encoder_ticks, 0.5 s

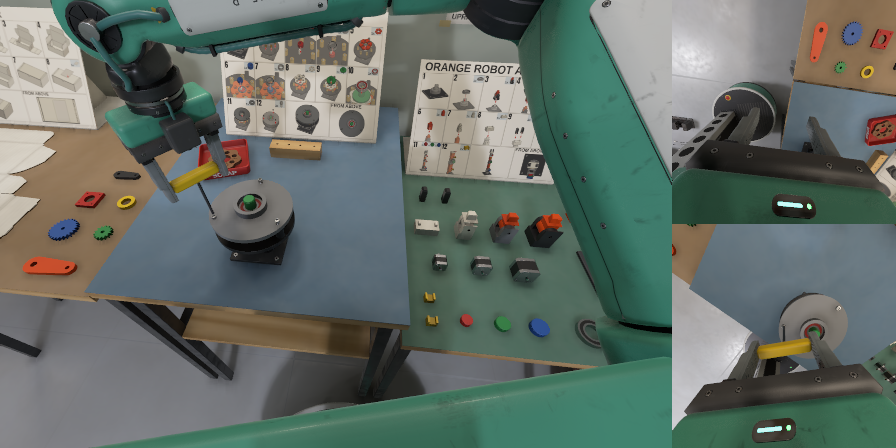R joints 118 -2 -100 86 -61 81 48, 486 151 190, 1 0 -100, 59 -81 1, 71. L joints 108 79 -77 123 111 -113 -56, 400 398 236, 0 0 -100, 96 -27 0, 70. Torso joints 499. Base. Camera 130 -8 485, 63 -9 -77, -14 -99 0
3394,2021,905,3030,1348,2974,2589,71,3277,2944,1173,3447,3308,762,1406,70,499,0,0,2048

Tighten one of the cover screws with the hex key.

3317,2029,990,3032,1264,3048,1862,61,3276,2944,1173,3448,3307,763,1406,70,500,0,0,2048
